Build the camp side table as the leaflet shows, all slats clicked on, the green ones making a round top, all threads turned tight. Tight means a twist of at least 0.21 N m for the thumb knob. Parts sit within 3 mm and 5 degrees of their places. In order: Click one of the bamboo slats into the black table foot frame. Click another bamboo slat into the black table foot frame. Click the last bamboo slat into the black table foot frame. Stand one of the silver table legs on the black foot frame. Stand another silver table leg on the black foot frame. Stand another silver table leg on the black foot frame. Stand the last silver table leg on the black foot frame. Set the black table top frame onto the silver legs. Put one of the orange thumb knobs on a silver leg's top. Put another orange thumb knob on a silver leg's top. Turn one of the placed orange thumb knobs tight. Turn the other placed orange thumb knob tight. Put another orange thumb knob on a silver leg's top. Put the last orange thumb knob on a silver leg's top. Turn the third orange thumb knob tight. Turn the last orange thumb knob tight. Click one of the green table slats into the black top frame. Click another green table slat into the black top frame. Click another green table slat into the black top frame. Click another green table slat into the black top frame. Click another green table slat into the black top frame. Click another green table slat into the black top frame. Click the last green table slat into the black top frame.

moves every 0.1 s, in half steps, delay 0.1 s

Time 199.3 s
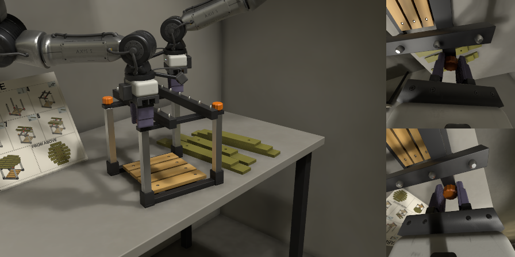C520 R470586497500600500540500408026e389536507 L488586573500600500482500598026e559502561

hold
hold
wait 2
R503500503
hold
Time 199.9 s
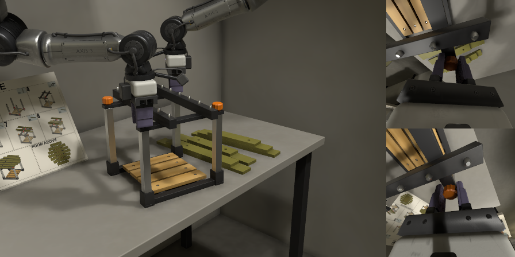C520 R470586497500600500536500407026e389536508 L488586573500600500487500599026e559502560

hold
R502500501502500501510 L500500500500500500510
R502500501502500501509 L500500500500500500509
hold
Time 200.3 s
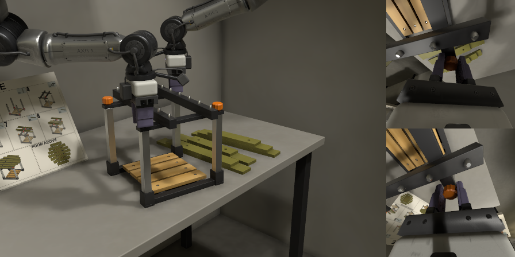C520 R470586497500600500536500407026e390536508 L488586573500600500487500599026e559502560

hold
hold
hold
hold
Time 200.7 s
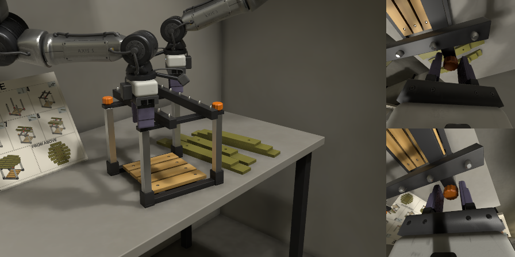C520 R470586497499600500536501407035e390536508 L488586573500600500487500599035e559502560

R500498500500470500500 L500500500500470500500
R501498498501426498500e493522442 L499500502500424500500
R500500497500392497500 L500498503500390500500
R500502497500382500500e497526405 L499500502500380500500
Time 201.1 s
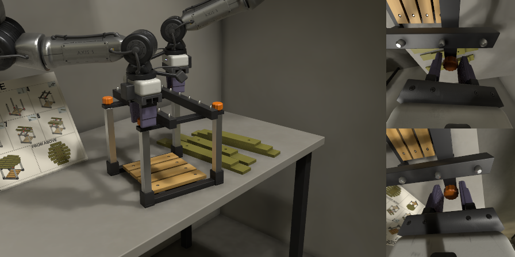C520 R471586497500600501564500423035e389538503 L488586573500600500455500589035e559501563

R500502500500380500500 L499500502498378499500
R501500498500382500500e512514404 L500500500498378499500e490488531
R498500499500382500500 L500500500500378500500
R500500500500382500500 L498500499500378500500
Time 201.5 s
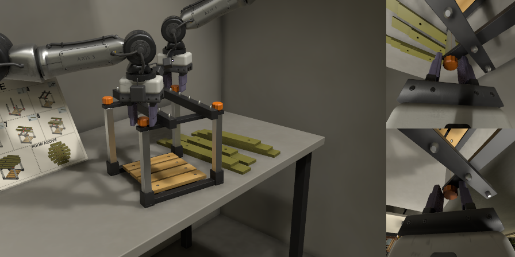C520 R471586497500600500600500497035e390542484 L488586573501600500403501524035e557497571

R500500500502382501500e528498409 L497500500500378500500
R500500500502382501500 L499498502498378499500
R503500497500382500500 L500500497498380499500
R502500501500382500500e541484418 L498500499498380499500
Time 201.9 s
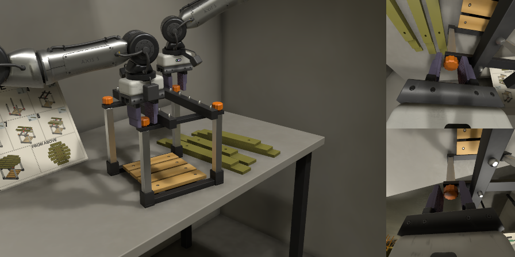C520 R471586497500600500569500572035e395542465 L487586573501600500419501442035e555494577

R500500500502382501500 L498500499500378500500
R501500498502382501500 L501500498498378499500
R502500501503382500500 L501500498498378499500e492492516
R500500503501382498500 L500500500497380500500
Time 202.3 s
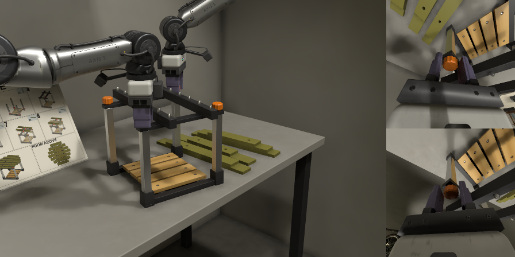C520 R471586497500600500492500600035e404538450 L487586573501600500491500400035e553492583

R500500500500382500500 L500500497499378502500
R500498500500382500500e564458444 L501500498500378500500
R502500501500380500500 L502500501500378500500
R503498500500380500500 L501500498498378499500
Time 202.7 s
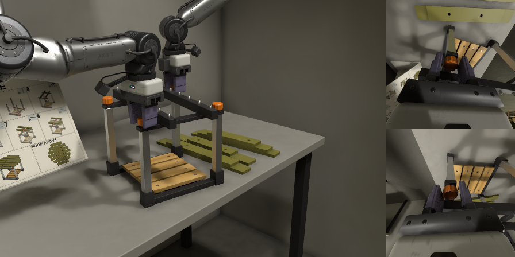C520 R471586497500600500420500561035e415531438 L487586572500600500570500428035e551490586

R500500500502382501500 L500500500500378500500
R499498502502382501500 L500498500500378500500
R500500500500382500500 L503500500498380499500e489490517
R500500500500382500483e547460484 L502500501498380499483
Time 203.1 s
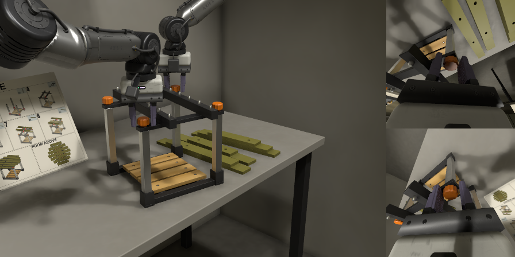C520 R471586497500600500402500481035e428521430 L488586572500600500600500506035e548488591

R500500500500410500500e525478492 L502500501500408500500
R497500500502456501500 L499500502499454502500
hold
L501500498
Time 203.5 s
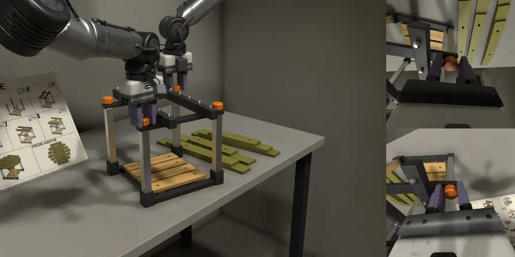C520 R470586497500600500424500435027e435515428 L488586573500600500583500555029e546487594

hold
hold
R503500500500530500500 L501500498500530500500
R503500500500574500500 L498500499501576498500
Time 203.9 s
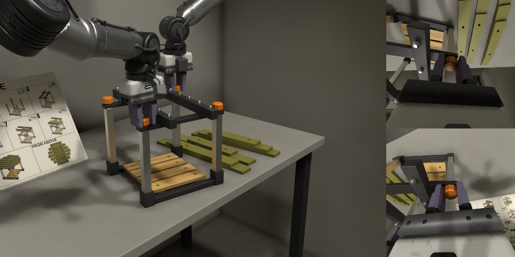C520 R470586497500600500423500436027e435515428 L488586573500600500584500554026e546487594

R503500500500608500500 L498500499501610498500
R503500500500618500500 L498500499500620500500
R500500500500618500500 L500500500502622501500
R500500500500620500500 L500500500503622500500
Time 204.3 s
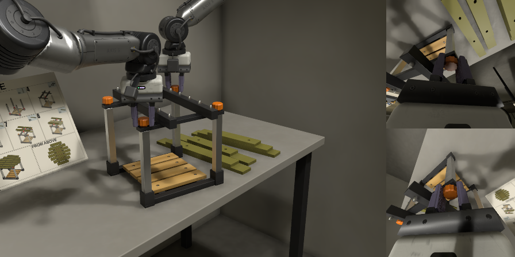C520 R471586497500600500400500494027e424524432 L487586572500600500600500493026e548488591

R500500500500620500500 L500500500501622498500
R500500500500618500500 L499500502501622498500e516512474
R500500500502618501500 L499500502502622501500
R500500500502618501500 L500500503503622500500
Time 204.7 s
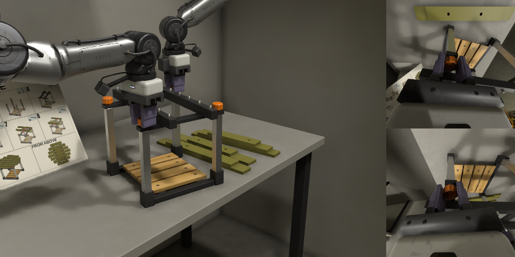C520 R471586497500600500429500571027e412533441 L487586572500600500559499419026e551490586

R499500502502618501500e451530563 L500500503501622498500
R499500502500618500500 L500500503501620498500
R499500502500618500500 L500500503503622500500
R499500502502618501500 L500500503503622500500
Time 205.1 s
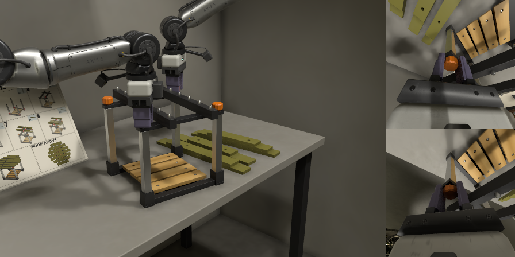C520 R471586497500600500516500599027e401539454 L487586573500600499467499405026e553492582

R499500502502618501500e464512579 L500500503503622500500
R500500503500618500500 L502500504501620498500
R500500503500620500500 L503500503501622498500e511514468
R500500503500620500500 L503500503501622498500
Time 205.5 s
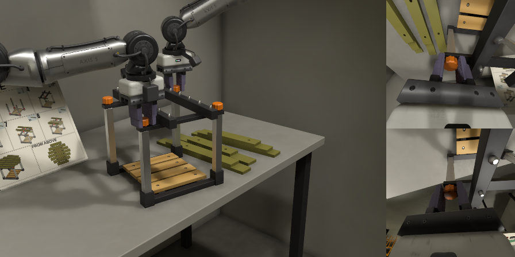C520 R471586496500600500584500554027e393542470 L487586573500600499407500463026e555494578

R500500503500620500500e482494589 L503500503501622498500
R500500503500620500500 L503500503501622498500
R500500503500620500500 L503500503501624498500
R502500504500620500500e498478594 L502500501501626498500
